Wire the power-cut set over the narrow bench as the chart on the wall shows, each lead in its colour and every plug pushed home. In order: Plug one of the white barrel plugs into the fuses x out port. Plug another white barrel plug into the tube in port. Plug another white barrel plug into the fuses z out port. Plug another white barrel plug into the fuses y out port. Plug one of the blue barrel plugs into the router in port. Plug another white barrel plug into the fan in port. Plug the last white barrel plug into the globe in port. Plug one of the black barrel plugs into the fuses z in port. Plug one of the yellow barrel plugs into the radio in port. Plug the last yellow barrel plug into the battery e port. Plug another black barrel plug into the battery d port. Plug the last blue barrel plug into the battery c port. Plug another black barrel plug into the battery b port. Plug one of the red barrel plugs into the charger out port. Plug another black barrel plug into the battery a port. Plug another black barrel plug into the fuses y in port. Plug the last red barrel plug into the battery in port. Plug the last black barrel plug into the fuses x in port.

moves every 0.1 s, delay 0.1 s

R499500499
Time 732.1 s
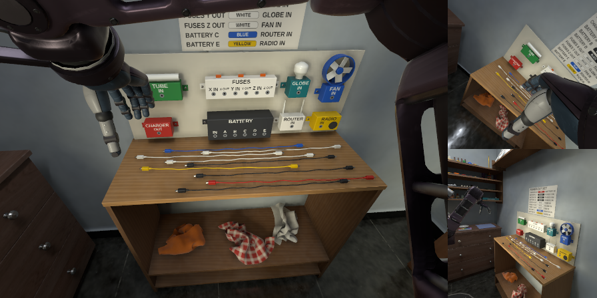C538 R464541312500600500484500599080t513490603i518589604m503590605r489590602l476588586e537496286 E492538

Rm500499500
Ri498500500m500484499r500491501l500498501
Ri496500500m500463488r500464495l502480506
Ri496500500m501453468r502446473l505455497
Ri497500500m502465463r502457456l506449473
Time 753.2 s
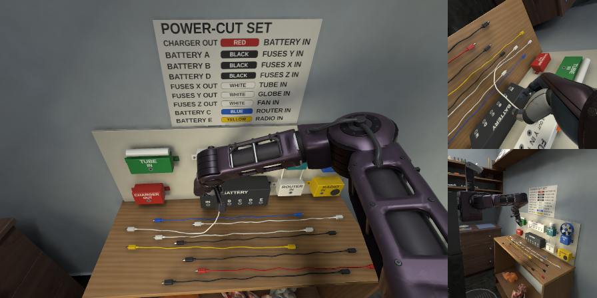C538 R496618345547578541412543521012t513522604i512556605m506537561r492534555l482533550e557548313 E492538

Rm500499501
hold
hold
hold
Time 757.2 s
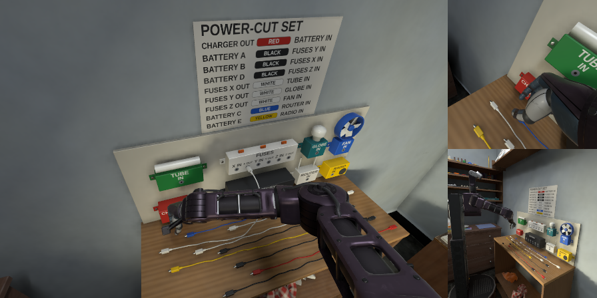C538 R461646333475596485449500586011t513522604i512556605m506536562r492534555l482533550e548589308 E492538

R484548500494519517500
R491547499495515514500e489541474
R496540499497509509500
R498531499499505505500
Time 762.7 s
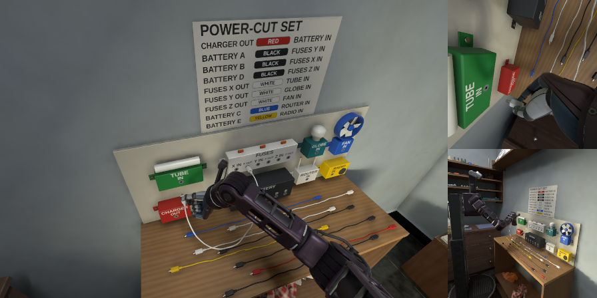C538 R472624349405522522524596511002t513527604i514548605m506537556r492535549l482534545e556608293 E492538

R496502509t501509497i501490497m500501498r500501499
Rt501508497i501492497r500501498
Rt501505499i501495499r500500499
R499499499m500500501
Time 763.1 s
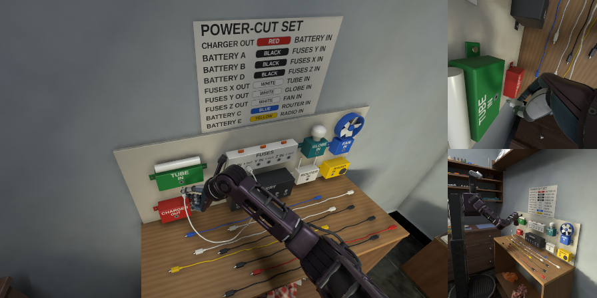C538 R471624351405522523524597510002t513528604i513548605m506538554r492536548l481534544e554608294 E492538

Rr500499501l501500501
Rt501505499i501494498
R499499500
R497498506498501500500
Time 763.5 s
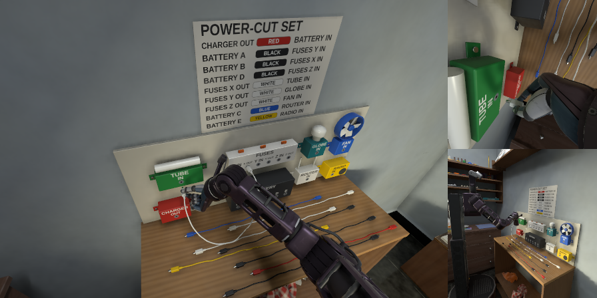C538 R471624352405522523524596510003t513527604i514548606m506538555r492535549l482534545e554608294 E492538

R494498513497501500500
R494498513
R495499509
R497499506
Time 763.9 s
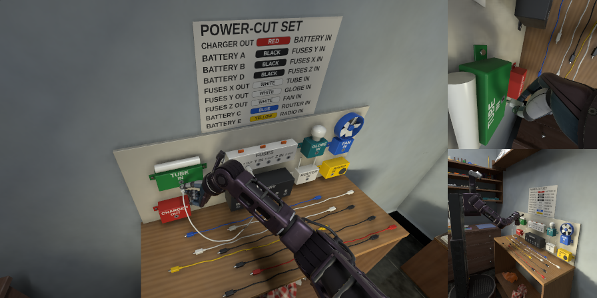C538 R469624356405522523524597507003t513527604i514548606m506538555r492535549l482534545e551605297 E492538

R498499505
R498499503
Rt502506498i501493498r500500501
Rt502508498i501492497r500501500
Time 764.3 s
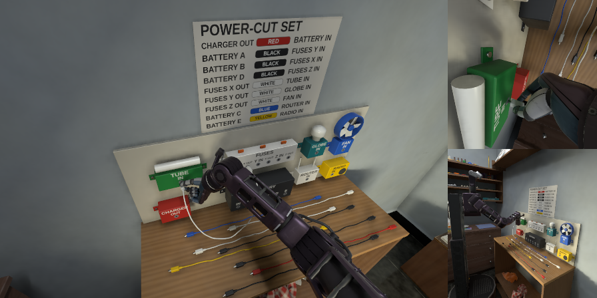C538 R469624358405522523524597507003t512528604i514548606m506538555r492535549l482534545e549605298 E492538

Ri501491497m500500499r499501499l500500499
Rt502509497i502489496m500500498
Rt503518493i503481492m500500499
R497499501499501499500t505528486i506471484
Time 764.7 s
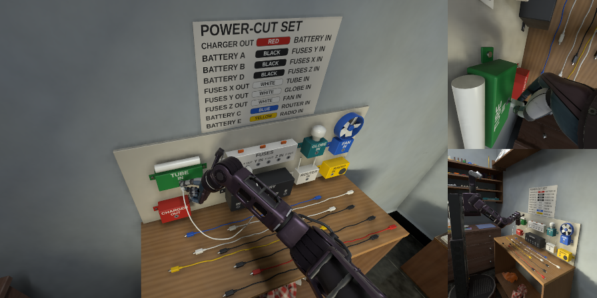C538 R469624358405522523525597507001t513529604i515548606m506538554r491536548l482534544e549605298 E492538

R497498502497501499500t505531484i506467480r500500499
R496496503495502498500i505466479m500500499
R496497504494502498500l500501499e494489509
R495497505493502498500t507530484i507467479r500501499e494487510
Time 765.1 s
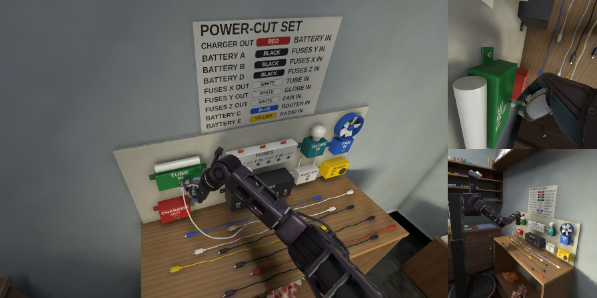C538 R468623359407526524527596500000t511531603i513548606m506538553r491535548l482535544e547603300 E492538

R496497506495502498500e495487510
R495497507497501499500e496489508
R495497508e497491506
R494497508
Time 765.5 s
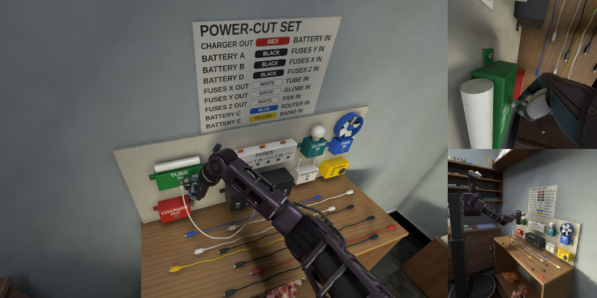C538 R467623360407529524529596495000t511531603i513549606m506538553r491536547l482535543e546599303 E492538

hold
R495497506t510528485i508466480
hold
hold
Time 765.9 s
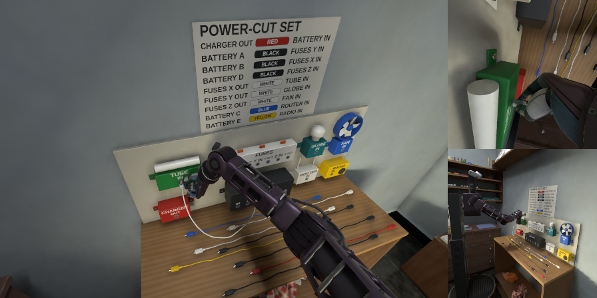C538 R467623361407530523529595494000t510533602i513550606m506538553r491536547l482535543e545598304 E492538

R497500502505499502500t510522489i507469483
R499502498508498503500t510519492i506471486
R500503496509498503500t509517493i505474488
R501503496508498503500t507517493i505476488
Rt506518493i504478490
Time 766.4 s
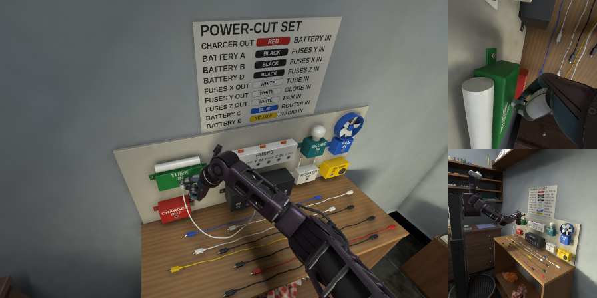C538 R468623359406524524525597505001t514529604i513548606m506538553r491536547l482535543e550602300 E492538

R500501497t505518493i504479491
Rt504518493i503481491
Rt503512496i502486495
Rt503514495i502485494
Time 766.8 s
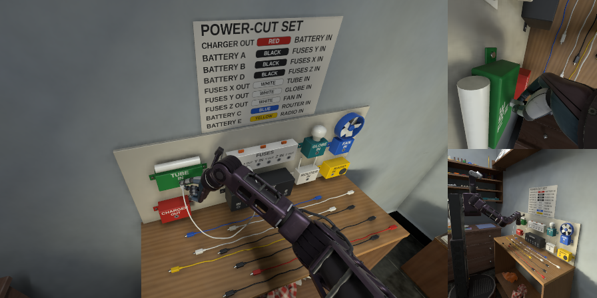C538 R468624359405522523525597507002t515528604i514548606m506538553r491536547l482535543e551602300 E492538

Rt503508497i500490496
Rt502507498i501492497
Rt501503499i501497499
Rt500499500i500502500
R500500499t500498500i500504500
R502499498t500496500i500505500
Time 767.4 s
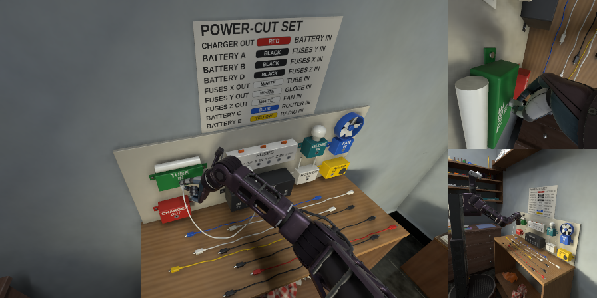C538 R468624359405522523525597507006t515525604i514550606m506538553r491536547l482535543e551602300 E492538

R511497492501500500500t499493500i499508500m500499504r500498502l501498502
R520494483502498499500t499495500m500499506r500499502l500499502
R523492466506493497500t499499500m499499506r500498505l500499504
R521491451511488494500t499502500i499501500m499500505
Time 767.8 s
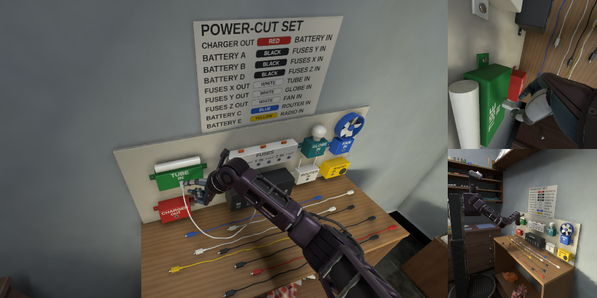C538 R475622352405523521526596511014t514520604i513557606m506536558r491535550l482534545e559604296 E492538

R516492441516483492500t499502500m500499503l501498503e541502482
R511493439518481491500m500500502r500500502l501499503e536499483
R507494443516482492500e528498485
R505495450513485493500m500501501r500500502
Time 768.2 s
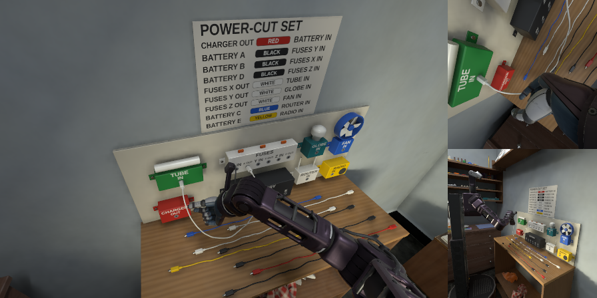C538 R481620329405531506531587538012t513522604i513557606m505536561r491534553l482533549e573605290 E492538

R503496460509489495500r500500502l500500501
R502498469505493497500
R501498482503496498500
R500499493501498499500
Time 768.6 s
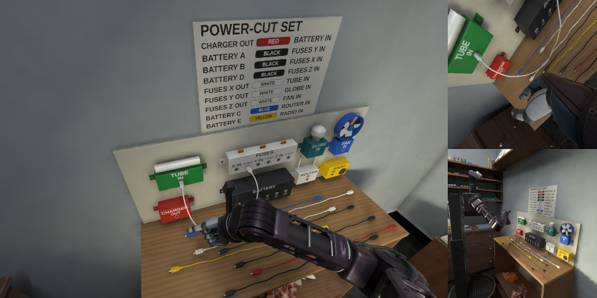C538 R483619316407536499530581550012t513522604i513557606m505537562r491534555l482533550e578605287 E492538

hold
hold
R499500499
R499500499 B500497501
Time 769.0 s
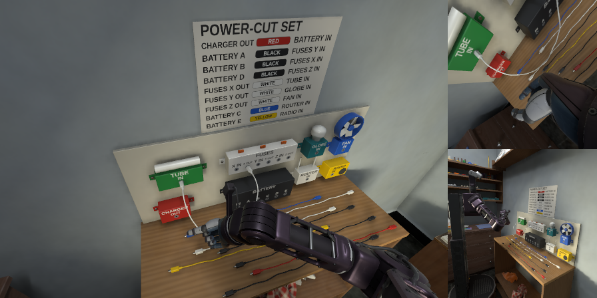C538 R483619316407536498530581550012t513522604i513557606m505537562r491534555l482533550e578605287 E492538

B501490505
B501480511
B502470518
B503460523
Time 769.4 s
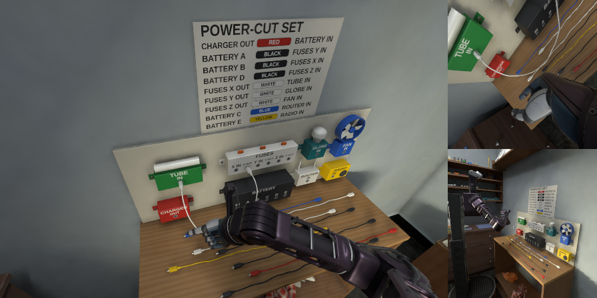C538 R484619316407536498530581550012t513522604i513557606m505537562r491534555l482533550e579605287 E492538

B504452527
B504446530
B504442533
B505440534
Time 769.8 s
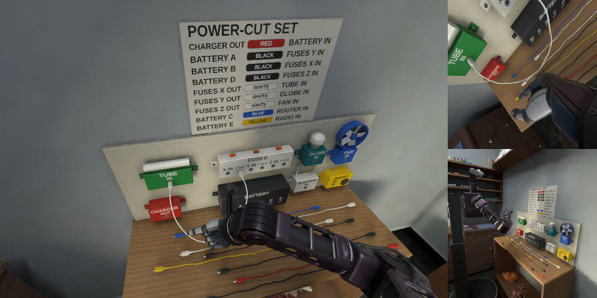C538 R484619316407536498530581550012t513522604i513557606m505537562r491534555l482533550e578605287 E492538

B505440534
B505443533
B504446531
B503452527
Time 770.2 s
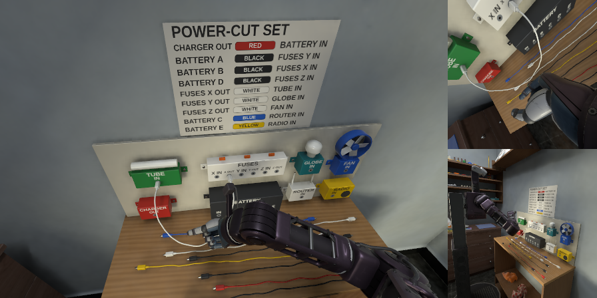C538 R483619316406535498530581550012t513522604i513557606m505537562r491534555l482533550e577605287 E492538

B503460523
B502469517
B501480511
B501490505
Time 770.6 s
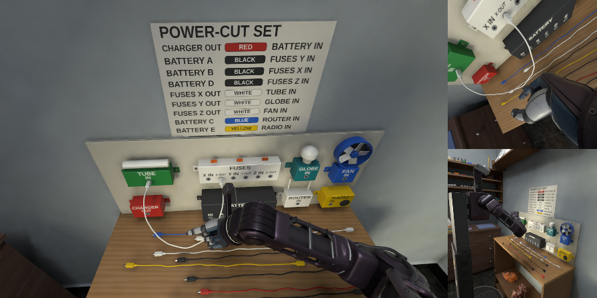C538 R483619316406535498530581550012t513522604i513557606m505537562r491534555l482533550e576605286 E492538

hold
hold
hold
hold
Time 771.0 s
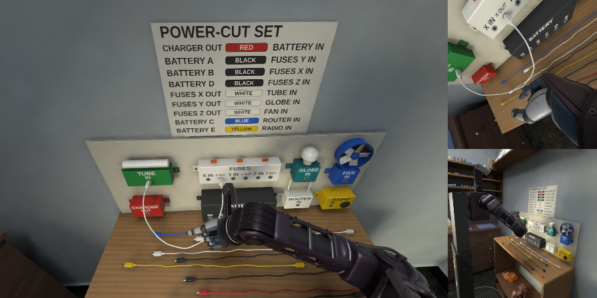C538 R483619316407536498530581550012t513522604i513557606m505537562r491534555l482533550e578605287 E492538

R502512499501499499500
R502525499503497498500
R503538499508493494500
R504544498513489491500
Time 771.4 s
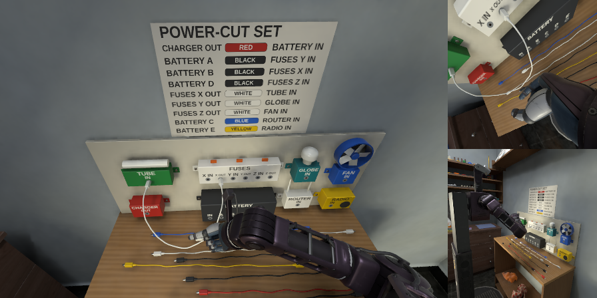C538 R484627316408539496530578555012t513522604i513557606m505537562r491534555l482533550e579607283 E492538

R504545498516486489500
R503543499517485488500e502504494
R502541500518484487500e499503497
R502538501518484487500e497504498
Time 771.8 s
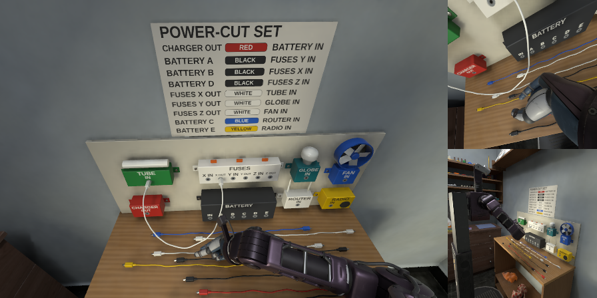C538 R486646316417554488527557577012t513522604i513557606m505537562r491534555l482533550e580609280 E492538

R501536501518484487500e494505498
R500535504518485487500e492506499
R498531513518485487500
R497527523518485487500
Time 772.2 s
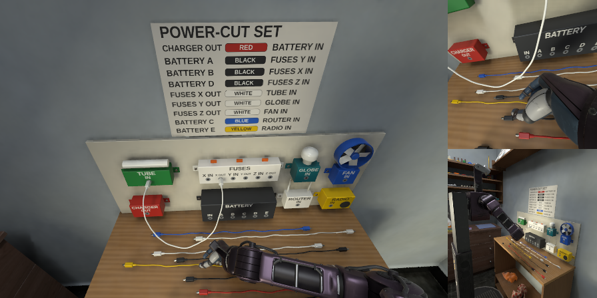C538 R487660318430571487515532594012t513522604i513557606m505537562r491534555l482533550e577611280 E492538

R496520534518484487500
R496514540517485487500
R496508542516487488500e481490523
R496505540513490491500
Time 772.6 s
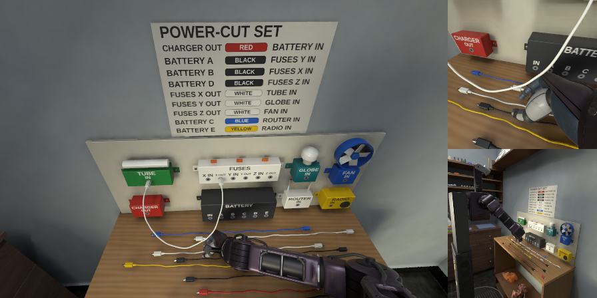C538 R485668335447585494496505600012t513522604i513557606m505537562r491534555l482533550e569609287 E492538

R497503533508494495500
R498502525503497498500
R499500514
hold
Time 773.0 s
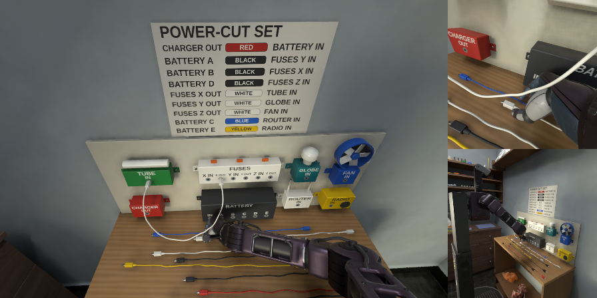C538 R485669344450586496492500600012t513522604i513557606m505537562r491534555l482533550e564607292 E492538

hold
hold
R500500499
hold
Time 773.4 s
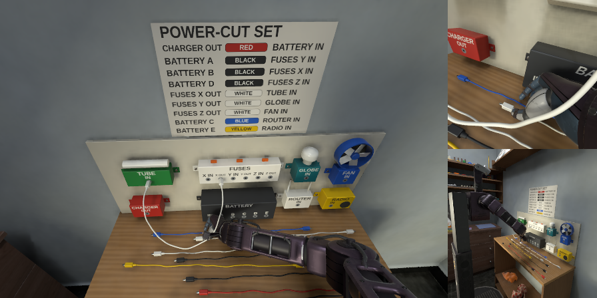C538 R485669344450586496492500600012t513522604i513557606m505537562r491534555l482533550e564607293 E492538

hold
hold
hold
hold
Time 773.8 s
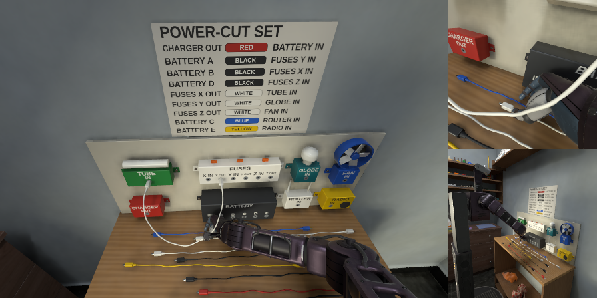C538 R485669344450586496492500600012t513522604i513557606m505537562r491534555l482533550e564607293 E492538

hold
hold
hold
hold
